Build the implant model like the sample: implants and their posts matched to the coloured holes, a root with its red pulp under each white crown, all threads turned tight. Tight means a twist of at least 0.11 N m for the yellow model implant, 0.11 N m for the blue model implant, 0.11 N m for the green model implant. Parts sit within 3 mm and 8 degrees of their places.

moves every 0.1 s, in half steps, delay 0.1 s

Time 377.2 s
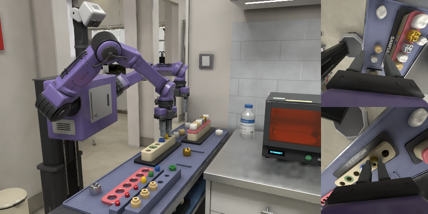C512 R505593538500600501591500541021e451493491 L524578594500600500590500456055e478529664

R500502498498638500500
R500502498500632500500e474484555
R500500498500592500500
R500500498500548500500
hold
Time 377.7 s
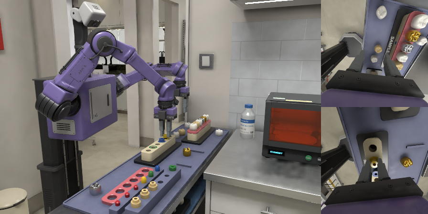C512 R505593538500600501589500453021e446490501 L524578594500600500590500456055e478529664

hold
hold
R500498498500498502510
R500496498500492502508
R500496498500454500500e512506476
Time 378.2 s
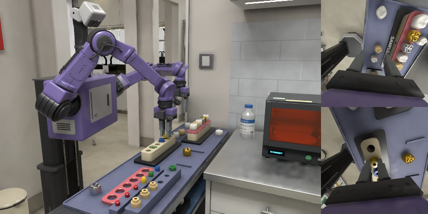C512 R505593538500600500587500450031e446490501 L524578594500600500590500456055e478529664

R498498500500414500500
R498500501500384500500e529516443
R498500500500374500500
R500500500500370500500e532526438
R500500500500370500500
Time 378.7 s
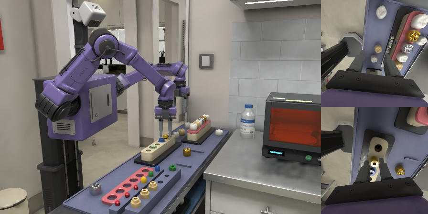C512 R505592538500600500598500517029e452493490 L524578594500600500590500456055e478528664

R500500500500370500500e531536442
R500500498500370500500
R500500498500372500500e528542445
R500500498500372500500
R500500500500372500500
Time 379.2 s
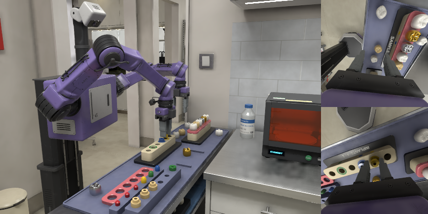C512 R505592538500600500549500587029e457499481 L524578594500600500590500456055e478529664

R500500500500370500500e525548457
R500500500500370500500
R500502500500370500500e524554461
R500502500500372500500
R500500500500372500500e520554470
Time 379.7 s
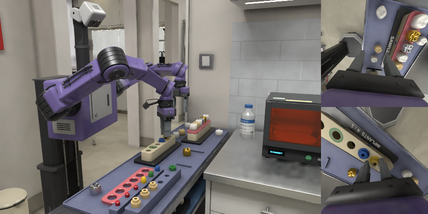C512 R505593538500600500447500585029e463512470 L524578594500600500590500456055e478529664

R500500500500370500500
R500500500500370500500e516556475
R500500500500370500500
R500500500500370500500e513556481
R500500500500372500500
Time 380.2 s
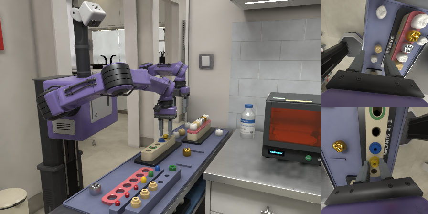C512 R505593538500600500401500513029e466521466 L524578594500600500590500456055e478529664

R498500500500372500500e510556484
R500500500500370500500
R498500500500370500500e509556490
R500500500500370500500
R500500500500370500500e507554498
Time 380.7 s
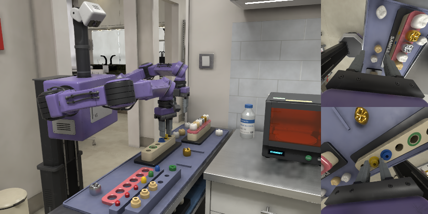C512 R505592538500600500433500425029e468533463 L524578594500600500590500456055e478529664

R500502500500370500500
R500502500500372500500e503554497
R500500500500372500500
R500500500500378500500e501550502
R500502500500414500500
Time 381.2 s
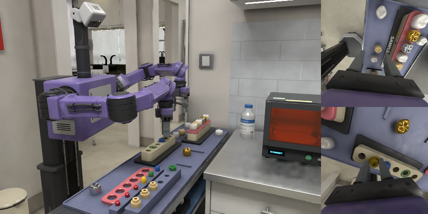C512 R505593538500600500533500406029e469546462 L524578594500600500590500456055e478529664

R500504500500454500500
hold
hold
hold
R498500500500548500471
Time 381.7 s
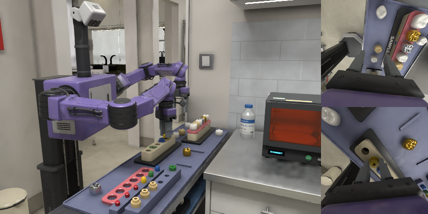C512 R505593538500600500559500419029e469549463 L524578594500600500590500456055e478528664

R498500500500594500500e498468493
R500500498500628500500
R500500498500638500500e495450495
R500500498500640500500
R500500498500640500500e494446500
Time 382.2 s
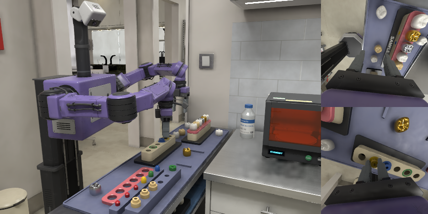C512 R505593538500600500489500401021e469539462 L524578594500600500590500456055e478529664

R500500498500638500500
R500500498498638500500e494448509
R500500498498640500500
R500500498498640500500e490444514
R500500498500640500500
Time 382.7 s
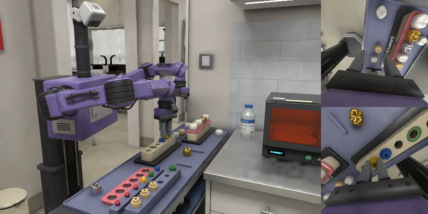C512 R505593538500600500409500459021e467527464 L524578594500600500590500456055e478529664

R500500498500638500500e487444517
R500500498500638500500
R500500498500638502500e486446525
R500500498500640502500
R500500498500640502500e482448531
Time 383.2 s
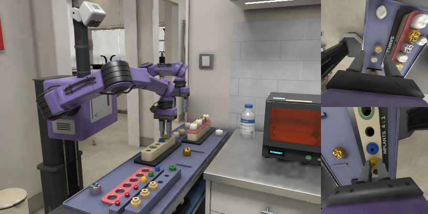C512 R505593538500600500419500558021e464515469 L524578594500600500590500456055e478529664

R500500498498640500500
R500500498498638500500e480450538
R500500498498638500500
R500500498500638500500e477452544
R500500498500640500500
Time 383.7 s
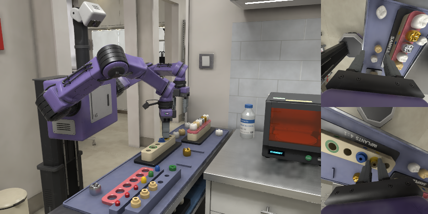C512 R505594538500600500499500600021e460506475 L524578594500600500590500456055e478529664

R500500498498640500500e472456553
R500500498498638500500
R500500498498638500500
R500500498500638500500e469466560
R500500498500640500500
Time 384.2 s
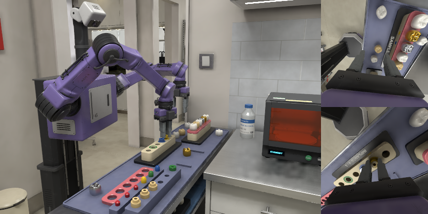C512 R505594538500600500586500551021e454496486 L524578594500600500590500456055e478529664

R500500498498638500500e470476563
R500500498498630500500
R500500498498592500500
R500500498500548500500
hold
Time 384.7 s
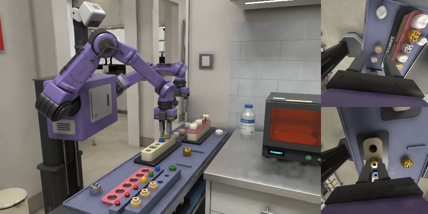C512 R505594538500600501589500455021e448491500 L524578594500600500590500456055e478529664

hold
hold
R500494498500500500510
R500488498500492500508
R498488500500456500500
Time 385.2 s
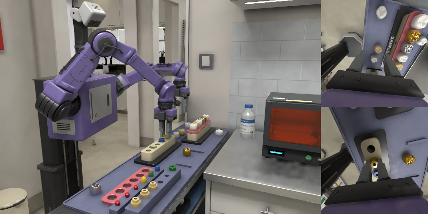C512 R505594538500600501587500451028e447491500 L524578594500600500590500456055e478529664

R498494501498414500500e519510457
R498500500498384501500
R500500500500372500500
R500500498500370500500
R500500500500370500500e531532440
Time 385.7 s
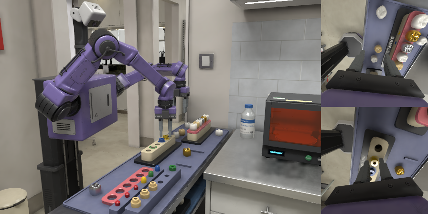C512 R505592538500600500600500509029e451493492 L524578594500600500590500456055e478529664

R498500500500370500500
R500500500500370500500
R500500500500370500500e529544449
R500500500500370500500
R500500500500370500500e528550453
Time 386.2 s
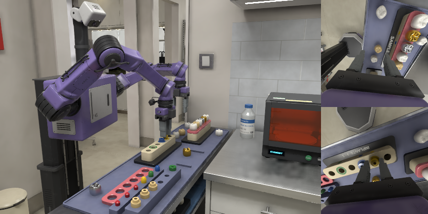C512 R505592538500600500548500588029e457500480 L524578594500600500590500456055e478529664

R500500500500372500500
R500500500500372500500e524552463
R500500500500370500500
R500500500500370500500e520554468
R500500500500370500500
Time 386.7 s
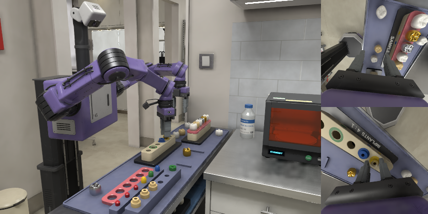C512 R505592538500600500446500584029e463513469 L524578594500600500590500456055e478529664

R500500500500370500500e518556476
R500500500500370500500
R500500500500370500500e514556479
R500500500500372500500
R500502498500372500500e512556484
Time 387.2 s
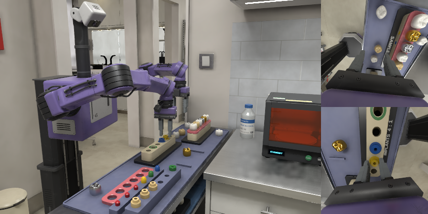C512 R505592538500600500400500502029e466525464 L524578594500600500590500456055e478529664

R500500500500370498500
R500500500500370498500e509556488
R498500500500370498500
R498500500500370500500e509556498
R500500500500370500500
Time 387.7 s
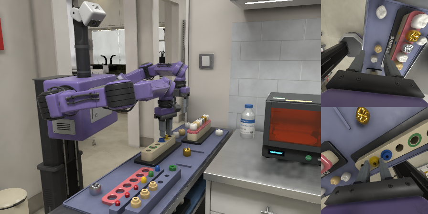C512 R505592538500600500435500424029e468534462 L524578594500600500590500456055e478528664

R500500500500370500500e507554504
R500500500500370500500
R500502500500370500500e501554502
R500502500500378500500
R500508500500414500500
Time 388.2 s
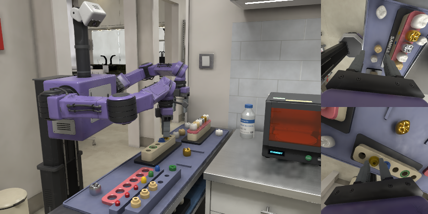C512 R505592538500600500526500404029e469545462 L524578594500600500590500456055e478528664

R500514500
R500512500500486498500
R498508500
hold
hold
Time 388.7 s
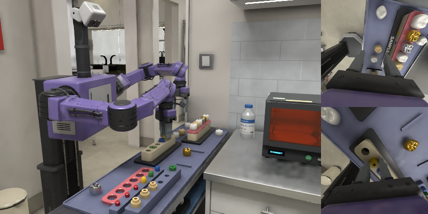C512 R505594538500600500561500420029e469550462 L524578594500600500590500456055e478529664

hold
R500500500500546502471e501488502
R500500500500592502500
R500500500500626500500e499458496
R502500499500634500500
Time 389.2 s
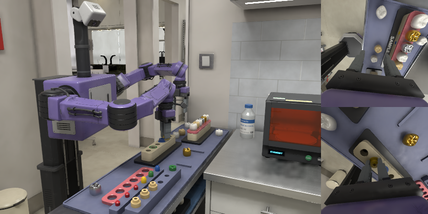C512 R505595538500600500541500409021e469548462 L524578594500600500590500456055e478528664

R502500499500636500500e497450497
R500500498500638500500
R500500498500638500500e495448503
R500500498500638500500
R500500498498636500500e493444511
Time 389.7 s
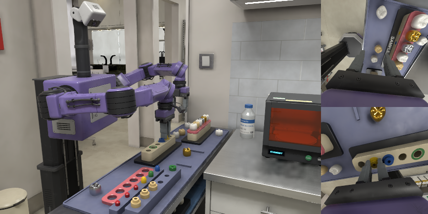C512 R505595538500600501436501423021e468535462 L524578594500600500590500456055e478528664

R500500498498636500500
R501500496500636502500e491448512
R501500496500638500500
R501500496500638502500e489448518
R499500496498638501500
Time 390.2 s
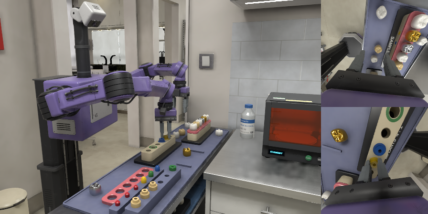C512 R505595538500600501401500515021e466523465 L524578594500600500590500456055e478529664

R499500496498636501500e487448526
R499500498498636500500
R499500498500636500500e484448531
R499500498500638500500
R499500498500638502500e481450536
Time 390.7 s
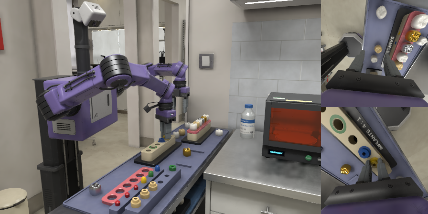C512 R505595538500600500462500592021e463511471 L524578594500600500590500456055e478528664

R499500498500634502500
R499500498500614500500e481462534
R499500498498590500500
R499500498498574500500
R499500498500568500500
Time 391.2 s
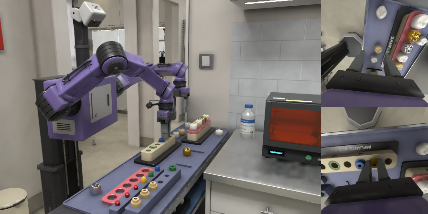C512 R505595538500600500545500589021e459503479 L524578594500600500590500456055e478529664

R499500498500568500500e488478524
R498500500500566500500
R498500500500566500500
R498500500500564500500
R500500500500546500500
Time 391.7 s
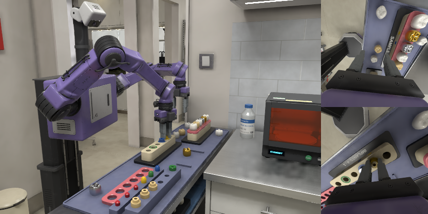C512 R505595538500600500579500561021e456499483 L524578594500600500590500456055e478528664

hold
hold
hold
hold
R500500498500500500510
